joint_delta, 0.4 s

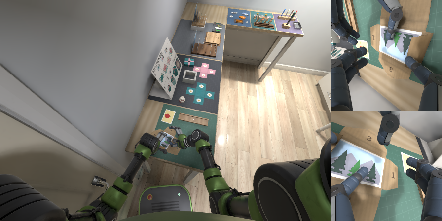R joints 0 -8 81 41 -75 -21, 480 -69 43, 66 57 -50, 73 -32 60, 71, tips 0 -44 145, 12 44 147, -12 44 147. L joints -31 -8 95 0 -83 -4, 437 -5 61, 56 -39 -73, -60 42 -68, 70, tips 0 43 145, 12 -44 147, -12 -44 147. Torso joints 816. Base. Camera 98 -6 956, 53 -4 -85, -8 -100 0

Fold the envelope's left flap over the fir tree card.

R495499492495513498519t500481499i500501500m500501500 L501488512500500499503t500504501i500500500m500500500 B500500500
